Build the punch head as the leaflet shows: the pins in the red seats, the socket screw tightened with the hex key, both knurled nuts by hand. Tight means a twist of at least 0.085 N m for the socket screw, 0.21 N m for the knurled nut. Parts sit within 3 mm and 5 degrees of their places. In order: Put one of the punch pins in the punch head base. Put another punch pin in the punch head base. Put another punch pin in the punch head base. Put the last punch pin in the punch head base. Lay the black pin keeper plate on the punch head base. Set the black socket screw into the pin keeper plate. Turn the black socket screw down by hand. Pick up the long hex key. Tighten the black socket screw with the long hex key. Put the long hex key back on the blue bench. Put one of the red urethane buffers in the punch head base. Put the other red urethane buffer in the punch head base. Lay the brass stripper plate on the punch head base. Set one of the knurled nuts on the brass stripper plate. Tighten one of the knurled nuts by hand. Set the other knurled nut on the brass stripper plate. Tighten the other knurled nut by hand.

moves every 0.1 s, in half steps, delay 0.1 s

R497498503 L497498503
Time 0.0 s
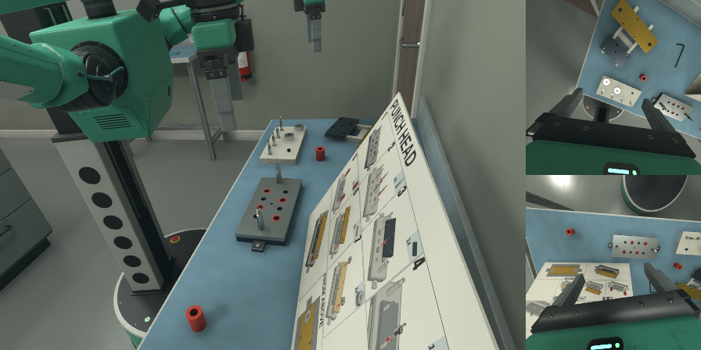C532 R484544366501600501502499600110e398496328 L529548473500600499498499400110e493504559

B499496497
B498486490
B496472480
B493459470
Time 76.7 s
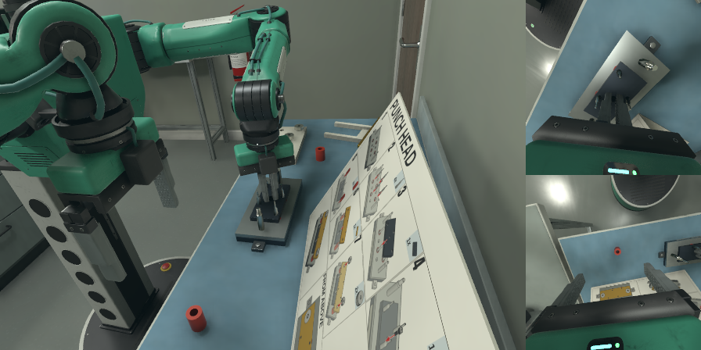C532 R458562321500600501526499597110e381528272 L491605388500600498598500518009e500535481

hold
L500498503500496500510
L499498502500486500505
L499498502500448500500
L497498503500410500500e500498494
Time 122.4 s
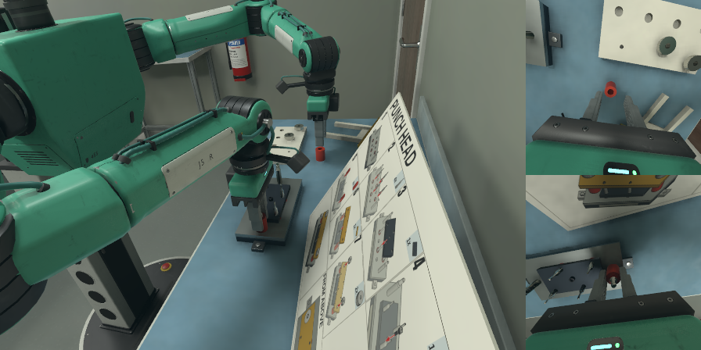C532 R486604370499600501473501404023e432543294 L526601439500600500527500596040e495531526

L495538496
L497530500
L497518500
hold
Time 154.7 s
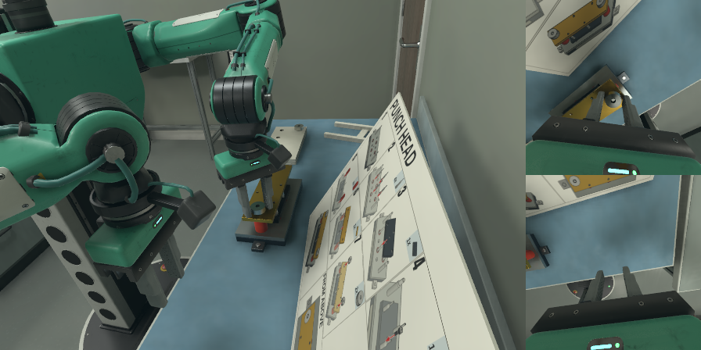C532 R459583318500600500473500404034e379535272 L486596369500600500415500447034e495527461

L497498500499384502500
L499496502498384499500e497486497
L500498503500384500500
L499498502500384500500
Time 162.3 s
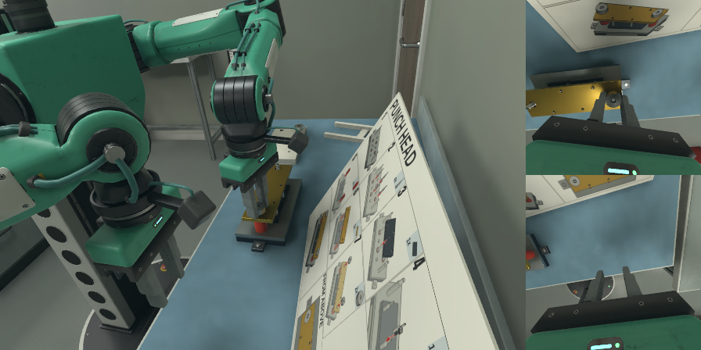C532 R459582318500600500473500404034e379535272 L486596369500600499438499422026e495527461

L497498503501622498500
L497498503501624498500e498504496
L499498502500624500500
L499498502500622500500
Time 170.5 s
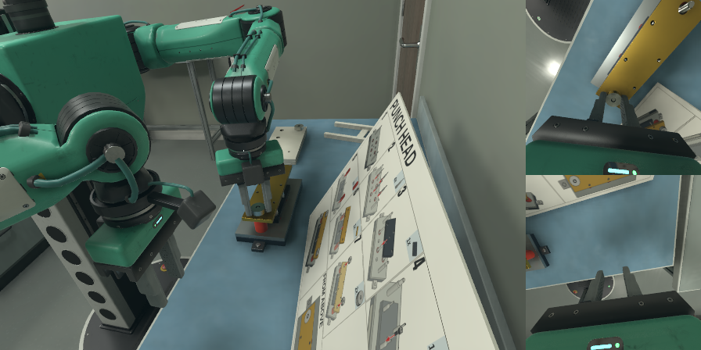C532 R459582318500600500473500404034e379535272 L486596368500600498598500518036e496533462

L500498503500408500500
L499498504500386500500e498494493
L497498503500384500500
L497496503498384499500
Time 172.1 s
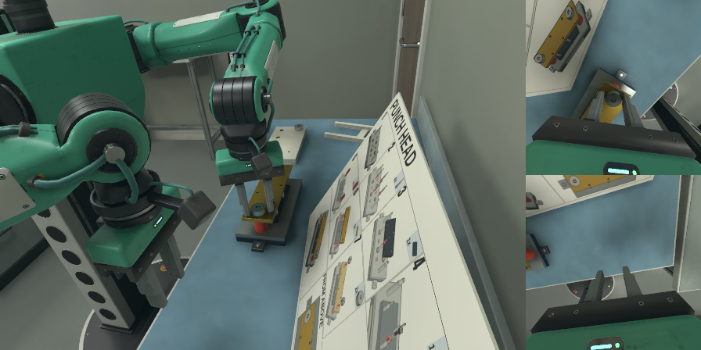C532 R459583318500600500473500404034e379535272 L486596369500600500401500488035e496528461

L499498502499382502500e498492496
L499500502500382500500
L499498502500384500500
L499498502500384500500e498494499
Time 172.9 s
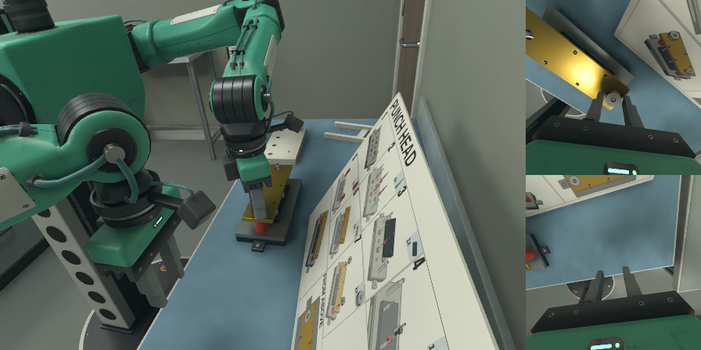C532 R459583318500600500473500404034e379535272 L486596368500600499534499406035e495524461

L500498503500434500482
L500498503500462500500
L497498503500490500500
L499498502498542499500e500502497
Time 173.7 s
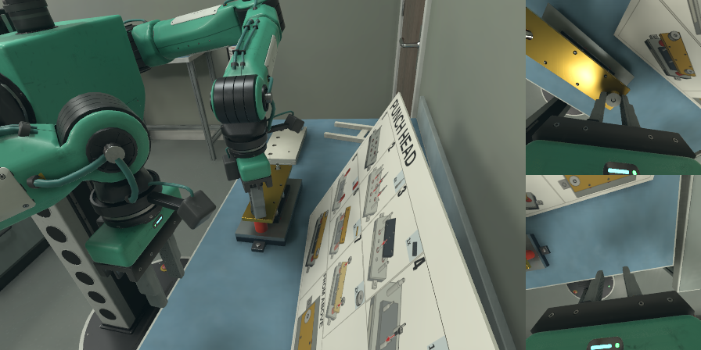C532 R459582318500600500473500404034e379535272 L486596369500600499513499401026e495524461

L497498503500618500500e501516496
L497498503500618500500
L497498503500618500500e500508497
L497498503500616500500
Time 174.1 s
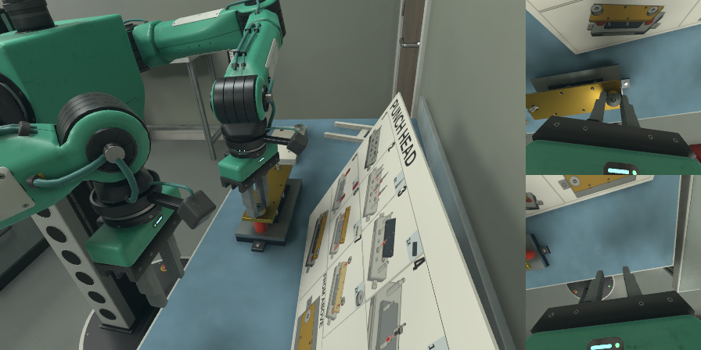C532 R459582318500600500473500404034e379535272 L486596369499600499434499425026e496527461

L497498503501616498500
L499498504501618498500e500510497
L499498504500618500500
L500498503500616500500e500504500
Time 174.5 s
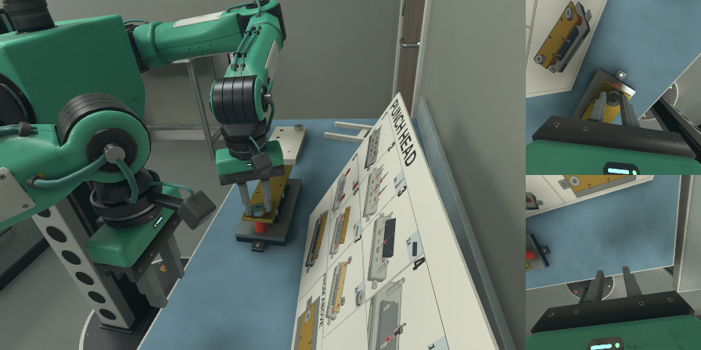C532 R459582318500600500473500404034e379535272 L486596369500600500401500489026e496529461

L500498503500616500500
L500498503500618500500
L499498502501618498500e498504496
L499498502501616498500
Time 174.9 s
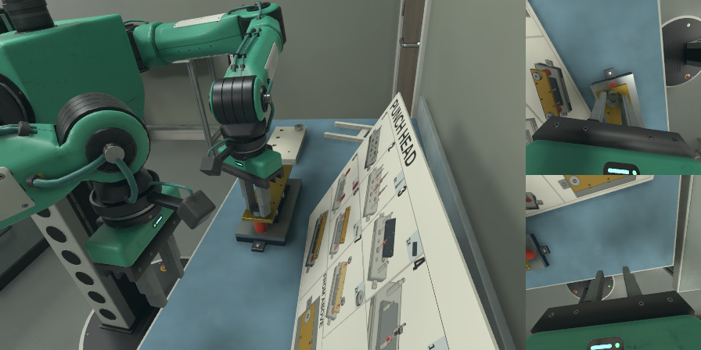C532 R459582318500600500473500404034e379535272 L486596369501600500434501575026e496531461

L499498502500614500500
L500498503500598500500e500504500
L499498502500580500500
L499498502500570500500
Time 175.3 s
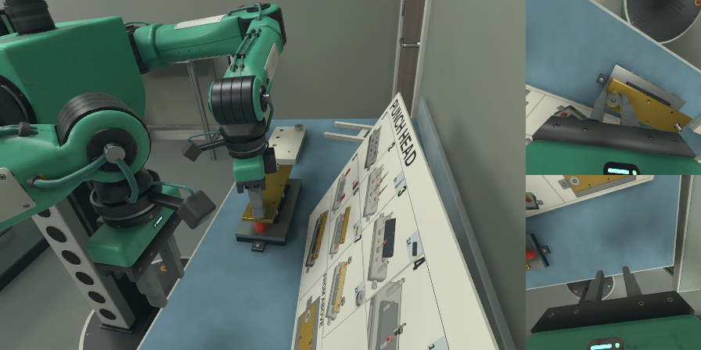C532 R459582318500600500473500404034e379536272 L486596369501600499503501600026e496531462

L499498502500564500500
L499498502500540500500
L499498502500516500500
hold
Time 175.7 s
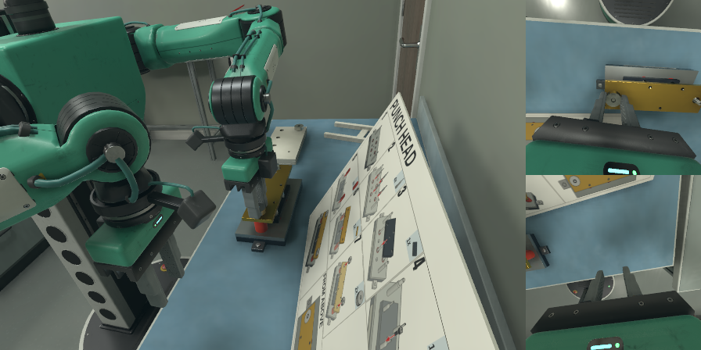C532 R459582318500600500473500404034e379536272 L486596369501600499539501592026e496532462

hold
L499498502500516500500e498494496
L499498502500532500500
L499498502500540500500
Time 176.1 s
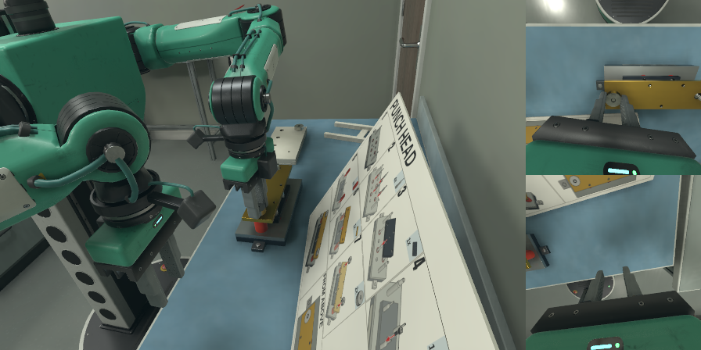C532 R459582318500600500473500404034e379536272 L486596369501600499546501589026e496532462

L499498502500540500500
L499498502500526500500
hold
hold
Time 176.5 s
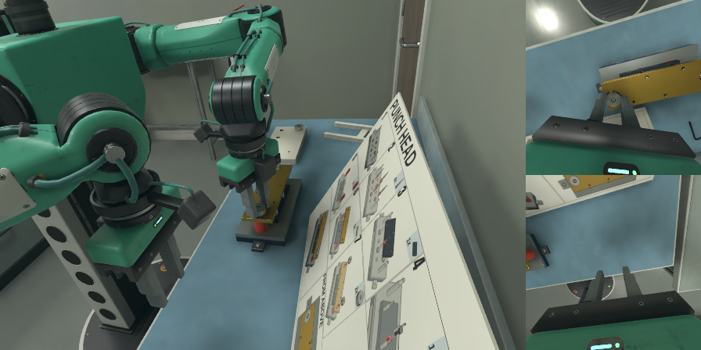C532 R459582318500600500473500404034e379536272 L486596369501600499564500577026e496532462

L499498502498532499500
L499498502498562499500e500502494
L499498502500574500500
L497498503500576500500
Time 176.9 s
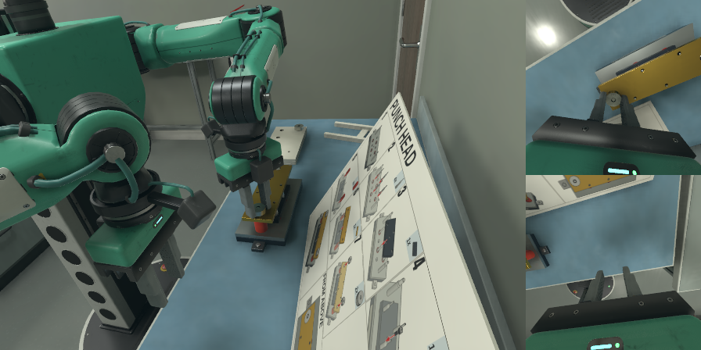C532 R459582318500600500473500404034e379536272 L486596368501600498583500556026e496532462

L497498503500578500500e500504500
L497498503500574500500
L499498502500548500500
hold
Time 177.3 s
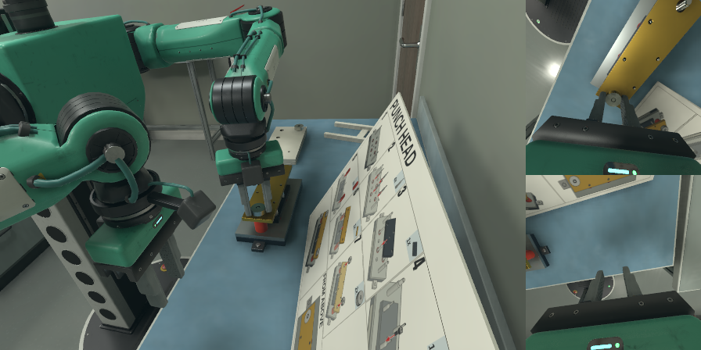C532 R459582318500600500473500404034e379535272 L486596368501600498600500509027e496533462

hold
hold
L497498503498500499510
L497498503498500499507
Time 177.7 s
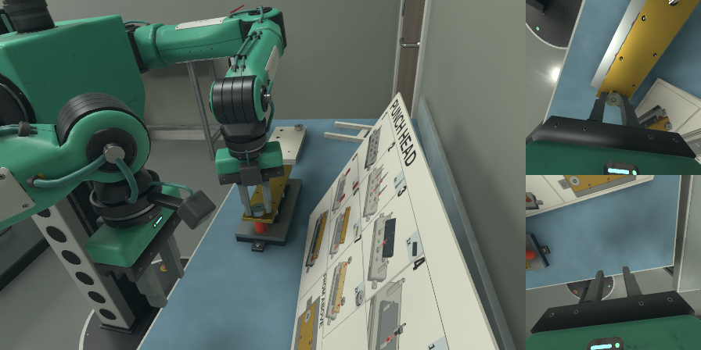C532 R459582318500600500473500404034e379535272 L486596368500600498600500506027e496533462

hold
hold
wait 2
L500482503
L502466510500498500500
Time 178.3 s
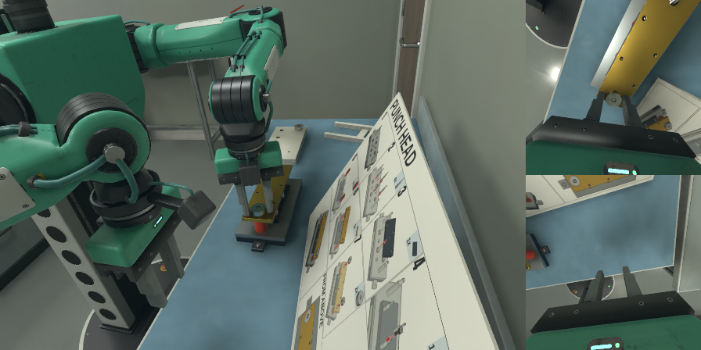C532 R459582318500600500473500404034e379535272 L486596368501600498600499506034e496533462

L507462538500484500500
L514470567500464500508e513480559
L519480585500440500500e514482575
L521486589502420501500e512486579
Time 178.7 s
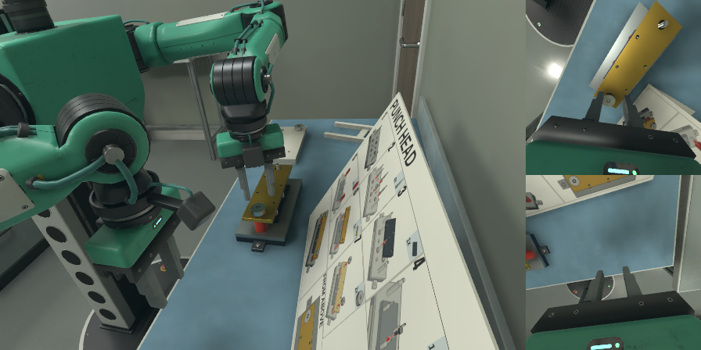C532 R459583317500600500473500404034e379535272 L488590375501600498598499518042e498529469

L520492588502410501500e508488577
L519494585503408500500
L519496585501410498500
L519496585500410500500
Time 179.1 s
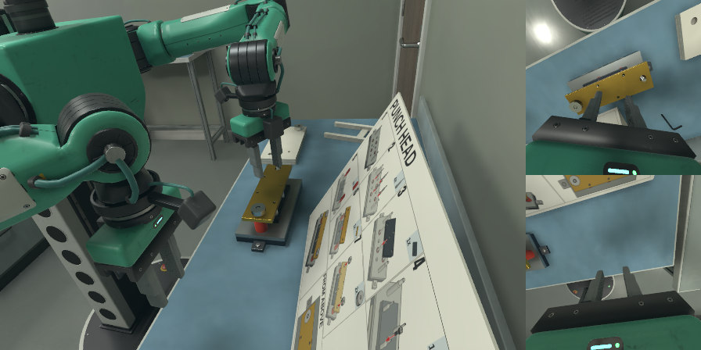C532 R459583318500600500473500404034e379536272 L493588393501600499570500572042e500526486

L518498587500410500500e495492580
L518500587502408501500
L519500585502408501500
L519502585500410500500
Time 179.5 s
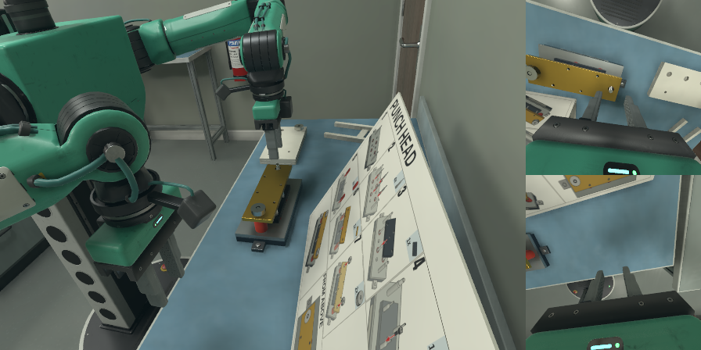C532 R459582318500600500473500404034e379535272 L497588411501600500511500599042e499525504

L519502585500410500500e482496577
L519502585500410500500
L519502585500410500500
L519504585500410500500
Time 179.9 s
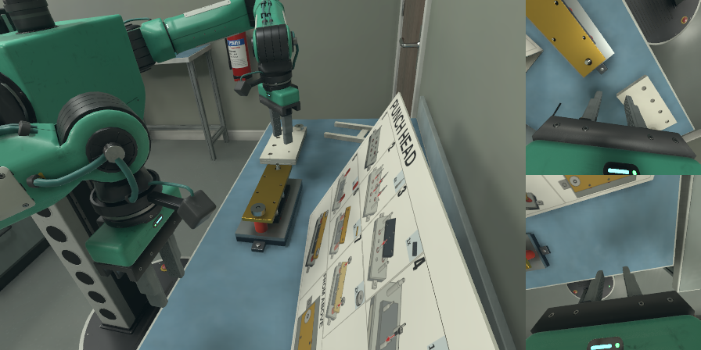C532 R459582318500600500473500404034e379535272 L502589428501600500448500585042e496525521

L519506585502410501500e470500569
L519506585502410501500
L519506582500408500500
L519508582501408498500
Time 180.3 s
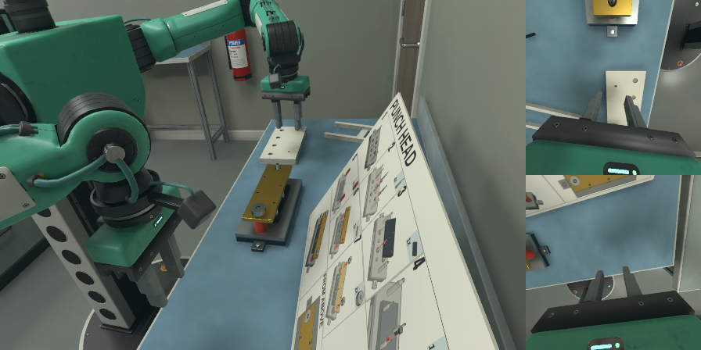C532 R459582318500600500473500404034e379535272 L507590446500600500406500535042e489525537

L518512584501410498500e462506560
L518514584500410500500e459508560
L519516585500412500500e459508554
L519520585500418500500
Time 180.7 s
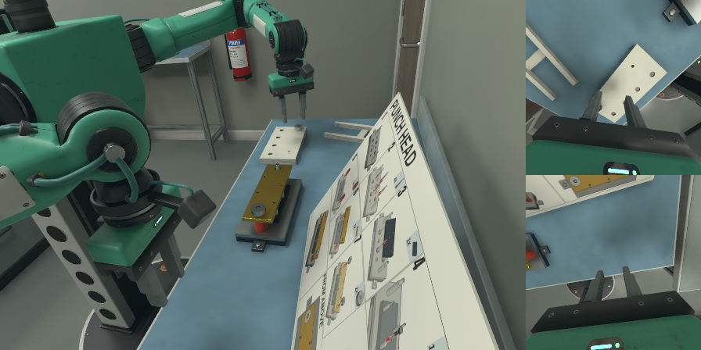C532 R459582318500600500473500404034e379535272 L511592461500600500402500478042e481527551

L517522572501442498500
L513524556501466498500
L507522532500486500500
L503516515
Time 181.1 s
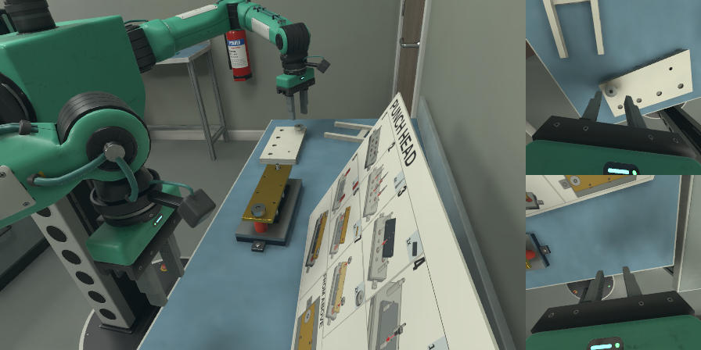C532 R459582318500600500473500404034e379535272 L516598478501600500427500432042e473530560

L502508504500500500500
L499502502
L497500500
hold
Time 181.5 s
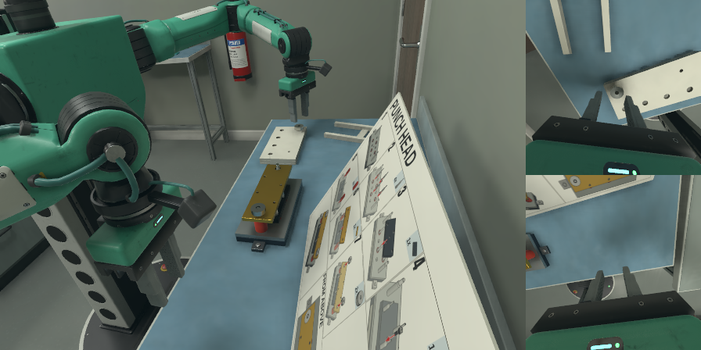C532 R459582318500600500473500404034e379535272 L517600480500600500428500430042e472531561

hold
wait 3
L498498499
L497498497
hold
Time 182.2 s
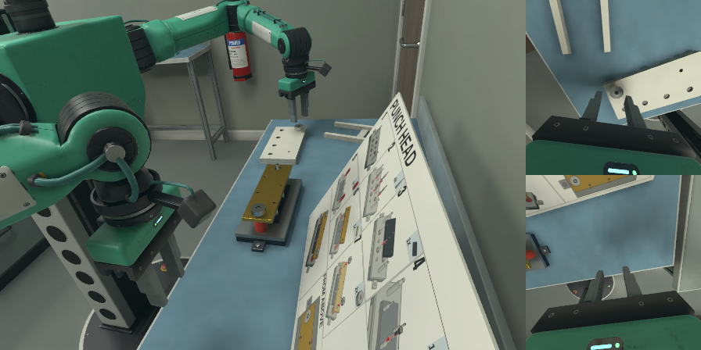C532 R459582318500600500473500404034e379535272 L517600480500600500428500430042e472531561

hold
hold
L497510497
L495522493500498500500
L495532493
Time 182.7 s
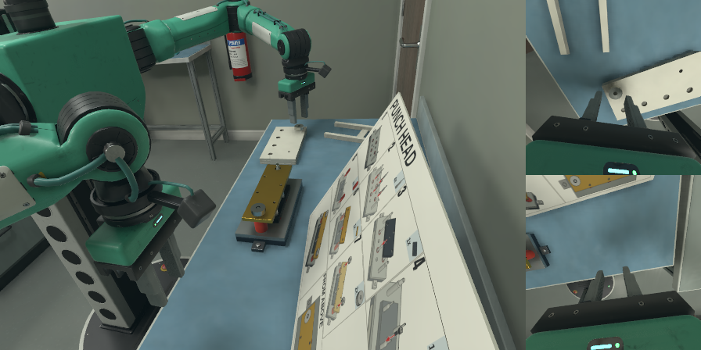C532 R459582318500600500473500404034e379535272 L516601479500600500428500430042e473531561

L497534497
L497524500
L497512500
L497504500
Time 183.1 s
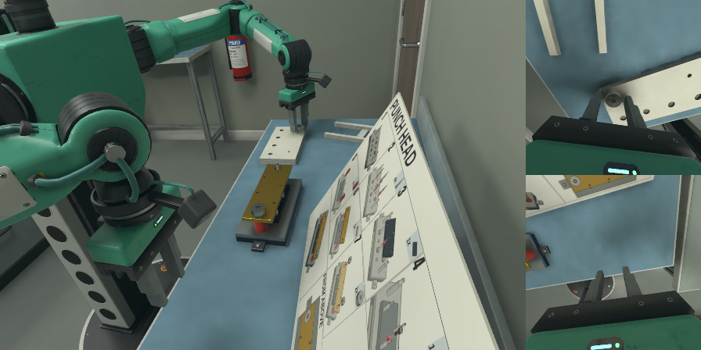C532 R459582318500600500473500404034e379535272 L516608478500600500429500430042e474534560

hold
hold
L499498502500500500475
hold
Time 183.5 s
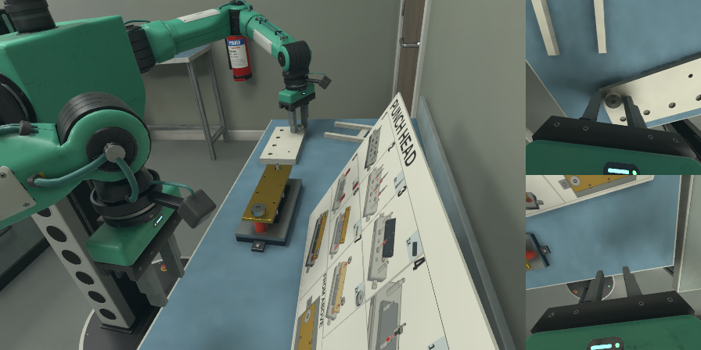C532 R459582318500600500473500404034e379535272 L516608478500600500429500430042e474534560

hold
hold
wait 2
L497480497
L495462490500494500500
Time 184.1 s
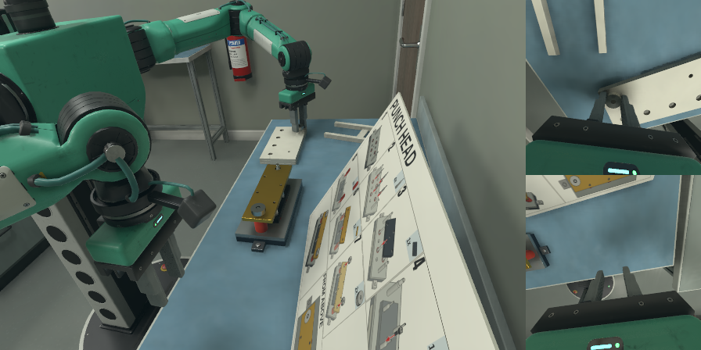C532 R459582318500600500473500404034e379535272 L516608478500600500429500430027e474534560

L488446461500474500500e521476476
L482444432503454500500e539470454
L477448410503440500500e549470439
L472460400500432500500e552478426
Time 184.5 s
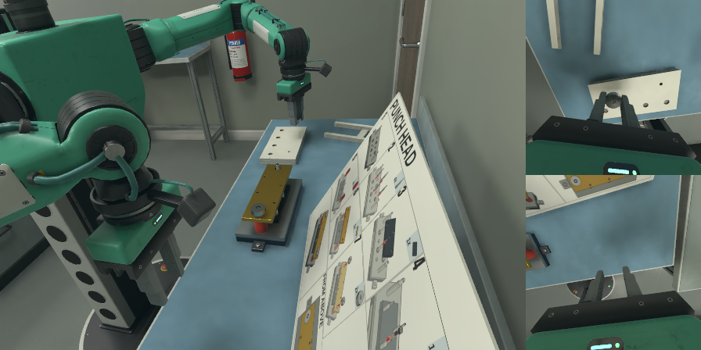C532 R459582318500600500473500404034e379535272 L514599471500600500442500418027e478530556

L471466396500430500500e553482419
L471472396500430500500e550480417
L472478394498428499500e547482411
L473482393498428499500e542482407
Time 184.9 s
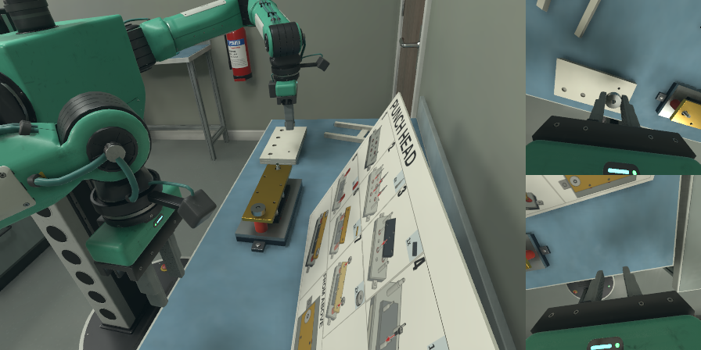C532 R459582318500600500473500404034e379535272 L507591446500600501495501400027e488525539

L473486393498428499500e539488402
L472490394498428499500e533488400
L471496396498430499500e528488400
L472500400498434499500e522492400
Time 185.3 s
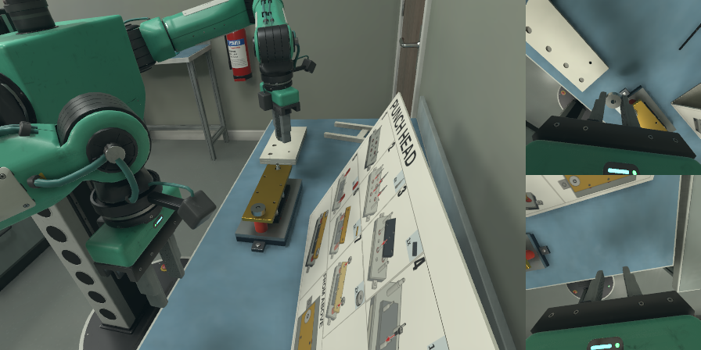C532 R459582318500600500473500404034e379535272 L501589423500600500545500411027e496521519

L478508421498452499500e515500418
L484514444498472499500
L491514471
L495510488
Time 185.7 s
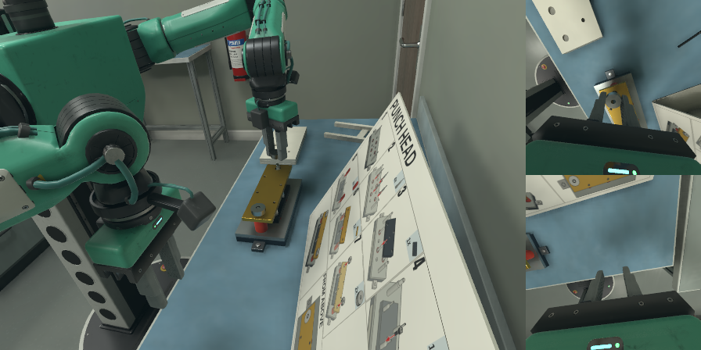C532 R459583317500600500473500404034e379535272 L497591408500600500570500428027e499521501

L498506499
L499504502
L500500503500498500500
hold
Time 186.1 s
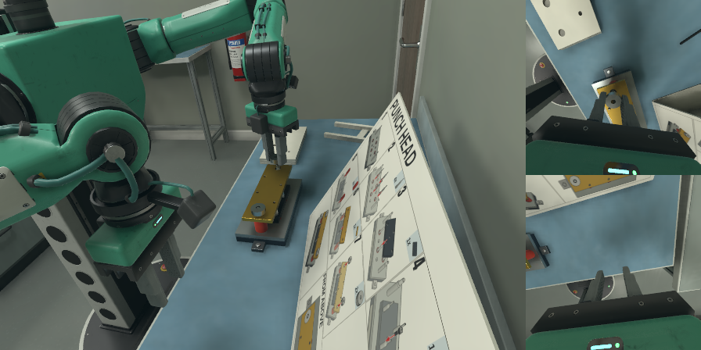C532 R459582318500600500473500404034e379535272 L497593407500600499570499428027e499522499

hold
L497498503
hold
hold
L499498504
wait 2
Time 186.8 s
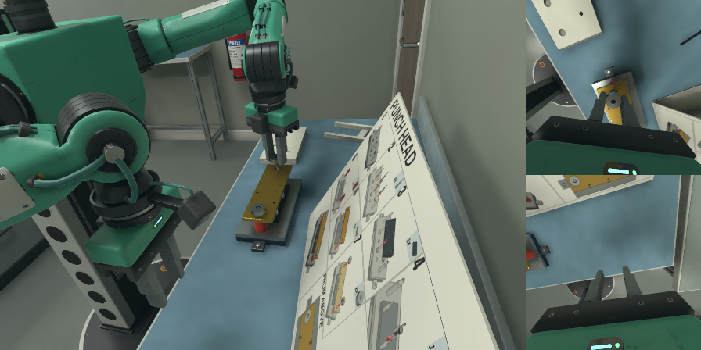C532 R459582318500600500473500404034e379535272 L497593407500600499570499429027e499522499

hold
L499500504
L499502504498502499500
L499504504
L500506503
L500508503
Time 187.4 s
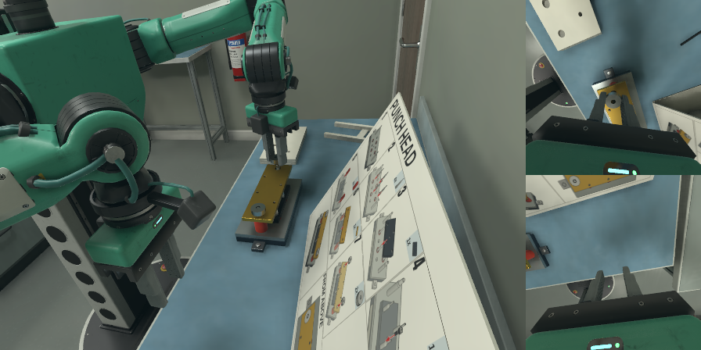C532 R459582318500600500473500404034e379535272 L497593407501600499570499428027e499522500

L499510502
L497510503
L497510503
L497506503
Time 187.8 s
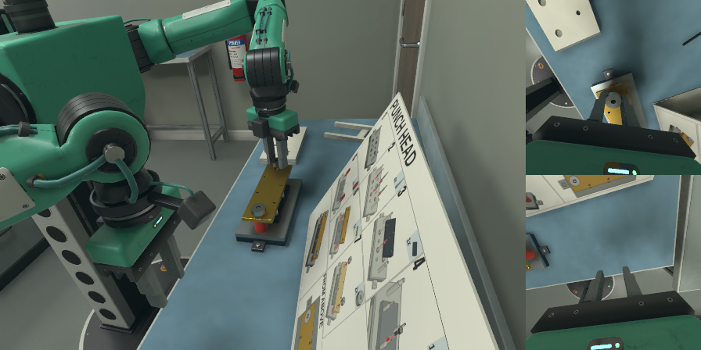C532 R459582318500600500473500404034e379535272 L497595407501600499570499428027e499523500

hold
hold
L497504503500548500500
L497504503500596500500e501508498
L497504503501618498500
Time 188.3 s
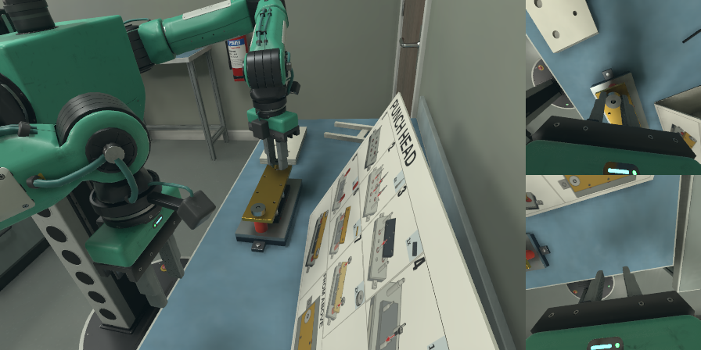C532 R459582318500600500473500404034e379535272 L497596407501600499561498421027e500524500

L497504503501622498500
L497504503500622500500e501510498
L497504503500622500500
L497504503501622498500
